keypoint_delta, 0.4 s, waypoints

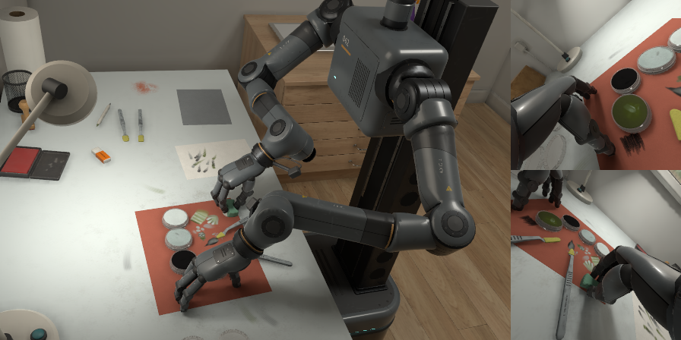R 42 833 901, -9 99 -4, -93 -10 -34, 15, tips 17 31 124, 25 63 125, 6 62 125, -13 40 65. L 6 839 651, -2 100 -1, 94 3 33, 96, tips 17 13 121, 29 -106 123, 6 -107 124, -18 -107 121. Camera 854, 8 62 78, 99 -12 0

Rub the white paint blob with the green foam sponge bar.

R494501504487499496515502506t500503499i500498499m500498499r500500500 L500502500491500496508500502t501494502m500500500
